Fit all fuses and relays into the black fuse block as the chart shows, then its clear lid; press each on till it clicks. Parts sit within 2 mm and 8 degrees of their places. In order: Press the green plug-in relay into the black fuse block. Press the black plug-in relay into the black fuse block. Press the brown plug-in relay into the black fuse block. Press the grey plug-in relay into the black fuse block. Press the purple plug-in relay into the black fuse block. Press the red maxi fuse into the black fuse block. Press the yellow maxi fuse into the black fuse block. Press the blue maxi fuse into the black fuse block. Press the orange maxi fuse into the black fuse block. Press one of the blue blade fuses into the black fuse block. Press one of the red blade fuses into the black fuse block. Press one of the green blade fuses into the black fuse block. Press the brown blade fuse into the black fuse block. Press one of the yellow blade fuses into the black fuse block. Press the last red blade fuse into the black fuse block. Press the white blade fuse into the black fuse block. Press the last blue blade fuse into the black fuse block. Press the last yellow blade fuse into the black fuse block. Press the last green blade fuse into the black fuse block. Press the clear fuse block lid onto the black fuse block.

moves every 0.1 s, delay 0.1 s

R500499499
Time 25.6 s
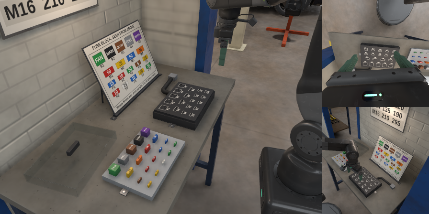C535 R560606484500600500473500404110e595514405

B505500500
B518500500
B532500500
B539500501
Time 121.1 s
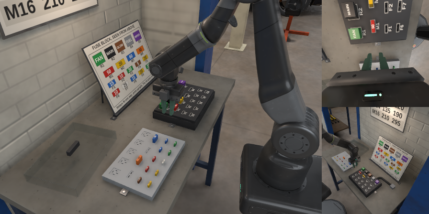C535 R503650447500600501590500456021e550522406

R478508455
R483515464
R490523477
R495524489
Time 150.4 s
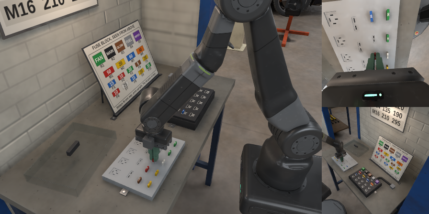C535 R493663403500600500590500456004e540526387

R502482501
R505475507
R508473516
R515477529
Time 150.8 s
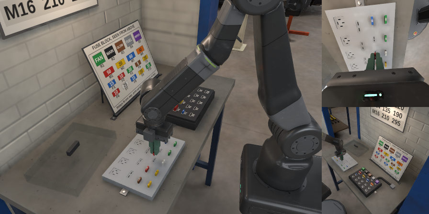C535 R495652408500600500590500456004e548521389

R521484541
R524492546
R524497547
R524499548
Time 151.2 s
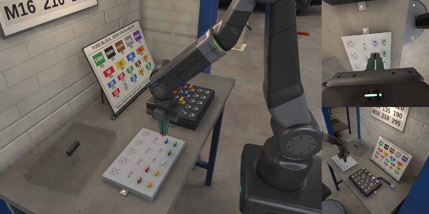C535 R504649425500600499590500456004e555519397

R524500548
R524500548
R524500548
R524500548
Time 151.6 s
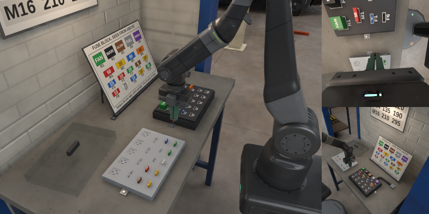C535 R514649446500600499590500456004e558519407

R524500547
R523502545
R522503542
R518505536
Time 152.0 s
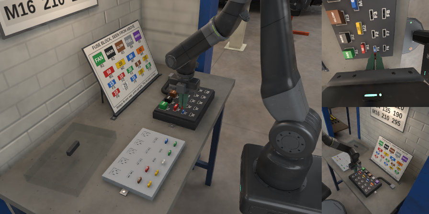C535 R523650466500600499590500456004e559521417

R514507528
R509509517
R505510508
R502506502501500500500
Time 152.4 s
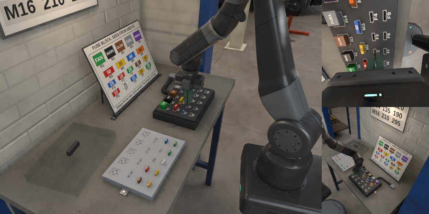C535 R527654475500600499590500456004e558524424

R501502500
hold
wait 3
R500499498
hold
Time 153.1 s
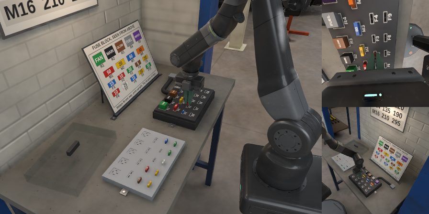C535 R528654475500600500590500456004e557524424

hold
hold
R500502499
R500505499
R500507499
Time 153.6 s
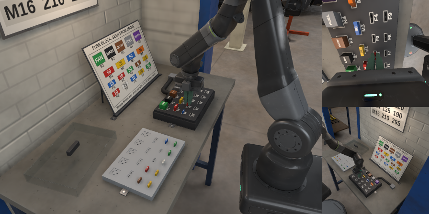C535 R527655475500600500590500456004e557525424

R500507499
R500509499
R500513499
hold
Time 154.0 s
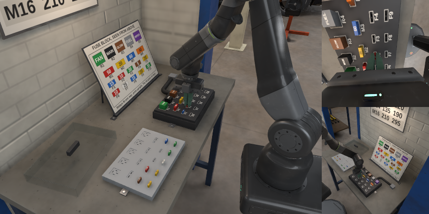C535 R527657475500600500590500456004e555526426

hold
R501503499
R501498499
R501497499
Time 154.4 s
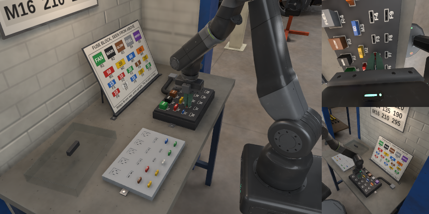C535 R527657475500600500590500456004e556525425

hold
hold
R500497499500500500513
hold
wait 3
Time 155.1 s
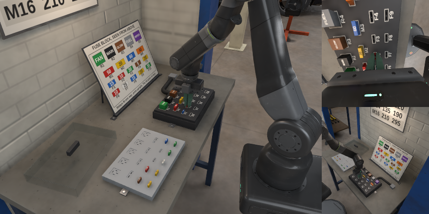C535 R527657475500600500590500456017e556525425

hold
R500496495
R498489488
R493487476
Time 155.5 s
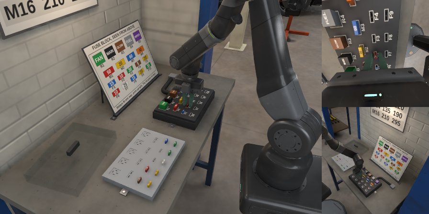C535 R527655473500600500590500456017e557524423

R488491461
R484495451
R483498447
R484499446
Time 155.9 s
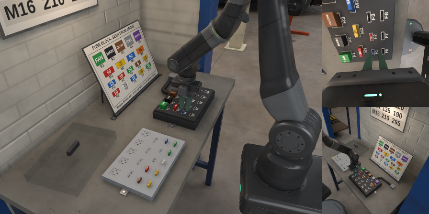C535 R521652456500600500590500456017e558520411

R484499446
R483500446
R483501446
R483503448
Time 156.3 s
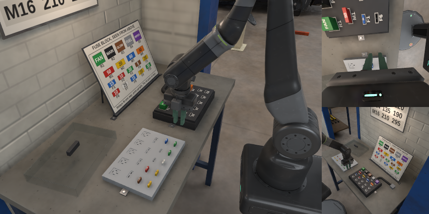C535 R514652433500600501590500456017e557518399

R484506450
R487512457
R490519468
R494521481
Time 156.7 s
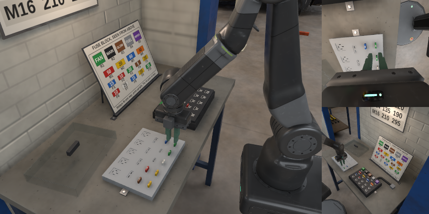C535 R507656413500600501590500456017e551520391

R498519493
R500512499
R500505500
hold
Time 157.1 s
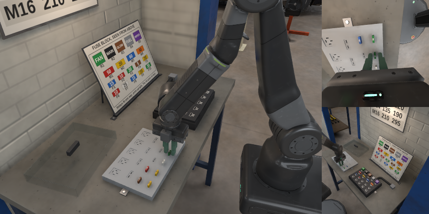C535 R506663410500600500590500456017e545523391

hold
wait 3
R502500501
hold
hold
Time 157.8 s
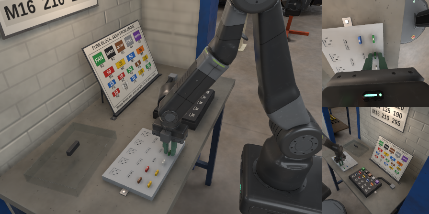C535 R506663410500600500590500456017e545523391

hold
R501499500500500500483
hold
hold
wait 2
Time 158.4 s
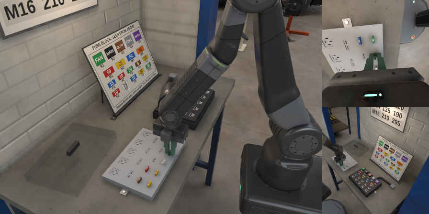C535 R506663410500600500590500456004e546523391

hold
R501495500
R501487500
R502479504
R505473511
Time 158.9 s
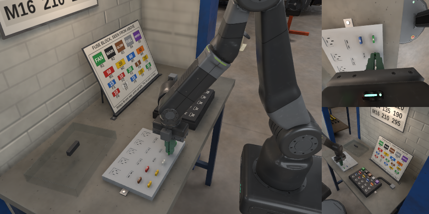C535 R506659410500600500590500456004e551520391

R509474523
R514481537
R517489547
R518495550
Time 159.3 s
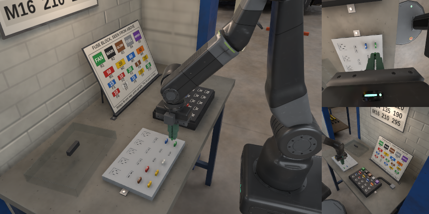C535 R511650423500600499590500456004e560517397

R518498550
R518499550
R518500551
R519501551
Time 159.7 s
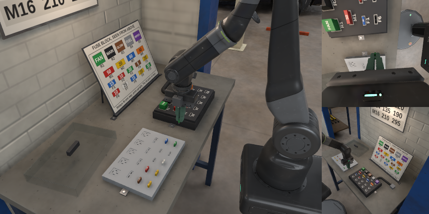C535 R519649444500600499590500456004e561518407

R519500551
R518500550
R518501549
R517502547
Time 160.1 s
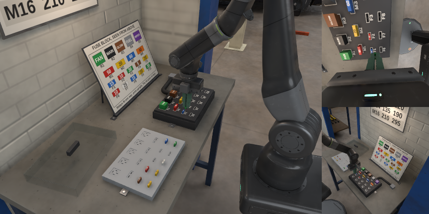C535 R526649467500600499590500456004e561521418

R515503541
R512505534
R509508524
R505511513
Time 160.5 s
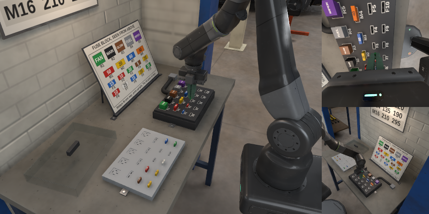C535 R532651484500600499590500456004e560525428

R502509504
R501504500
hold
hold
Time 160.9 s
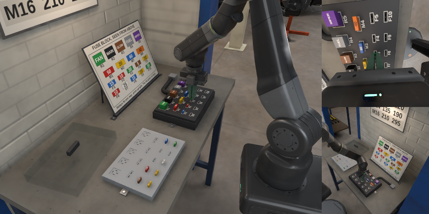C535 R533654486500600500590500456004e559526430

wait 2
R500499498
hold
R500499498
hold
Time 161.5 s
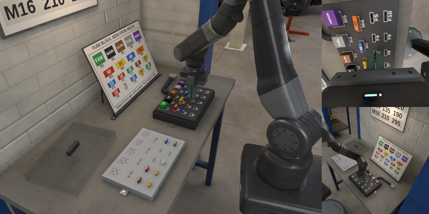C535 R533654486500600500590500456004e559526430

hold
R501502499
R501504499
R501506499
R500508499
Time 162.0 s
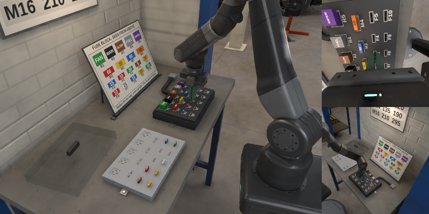C535 R533656486500600500590500456004e558527431

R500510499
R500513499
R500512499
R500508499
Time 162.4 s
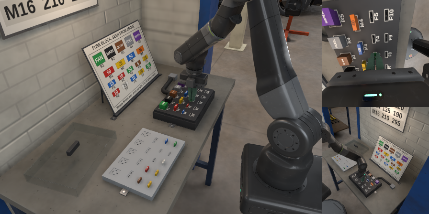C535 R533657486500600500590500456004e557528432

R500504499
R501499499
R501498499
hold
hold
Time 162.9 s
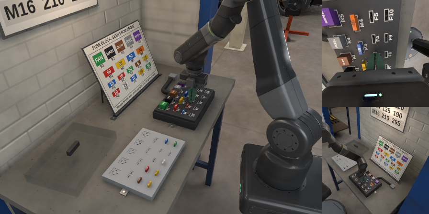C535 R533657486500600499590500456004e558527432

R500498499500500500513
hold
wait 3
R501499498
R500496496
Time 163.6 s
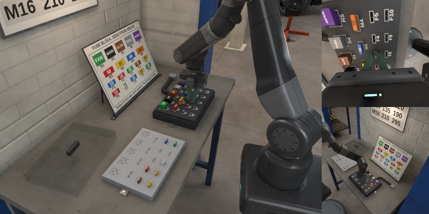C535 R533657486500600500590500456017e558527432

R497489491
R491487480
R484490467
R480495457
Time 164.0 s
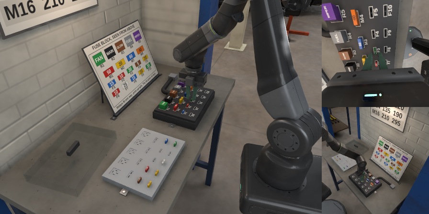C535 R529653478500600500590500456017e558524425

R479497454
R478499453
R478500453
R478499453
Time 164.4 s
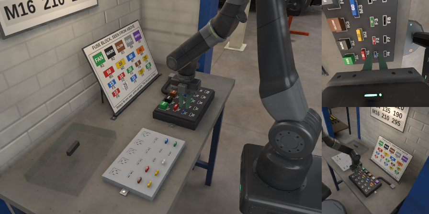C535 R520652460500600500590500456017e556521413

R478499453
R478500453
R478500453
R477499453
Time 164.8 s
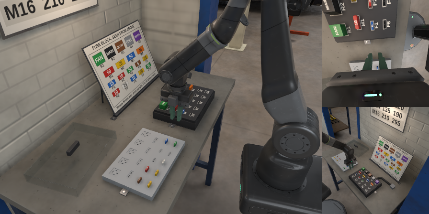C535 R511652440500600500590500456017e554520403

R477499454
R477500454
R478500453
R478499453
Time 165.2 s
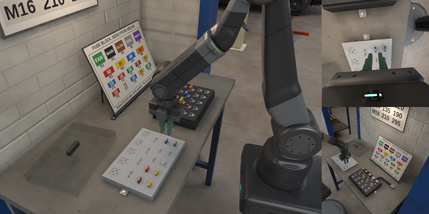C535 R501652419500600500590500456017e551520394

R477499454
R477500454
R477501454
R479504455
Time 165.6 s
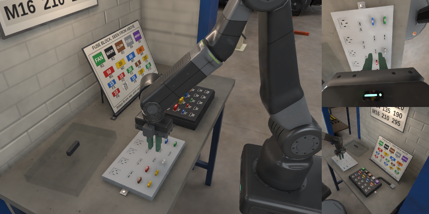C535 R489652396500600501590500456017e547522384

R480508458
R483513466
R489518477
R495519487
